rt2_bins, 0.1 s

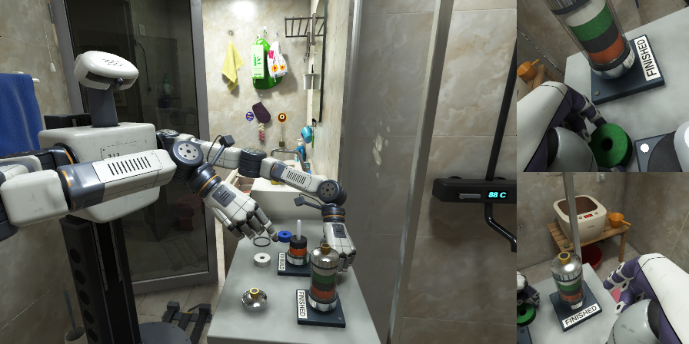R 604 -51 202, 26 51 -82, 89 -45 0, 54, tips 15 0 124, 15 93 126, 6 43 74, -10 41 65, -21 40 59. L 724 108 19, -14 -11 -98, -58 82 -1, 30, tips 15 -14 125, 15 -74 125, 6 -44 74, -10 -40 66, -21 -39 60. Base. Camera 846 -537 482, -43 86 -27, 89 45 -1

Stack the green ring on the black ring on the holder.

0 128 128 128 128 128 128 112 128 128 128 128 128 128 128 128 128 128 128 128 128 128 128 128 128 129 128 128 129 219 128 125 128 128 131 127 128 128 128 128 128 128 128 128 128 128 128 128
